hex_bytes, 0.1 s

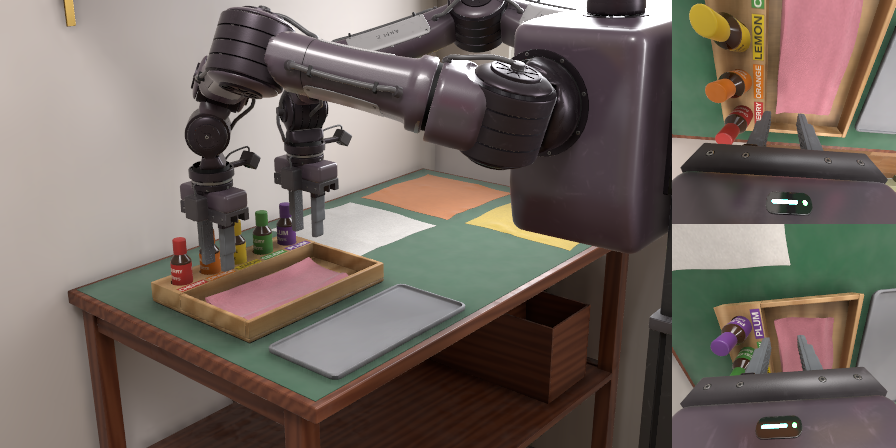R -62 511 1467, 0 100 0, 73 0 -68, 38. L -200 511 1318, 0 100 1, 73 0 -68, 37. Base. Camera 598, -1 33 95, 100 3 0

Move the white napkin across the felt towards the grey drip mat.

81A809804801804823A7C81F8107FF800800800AAA800800800
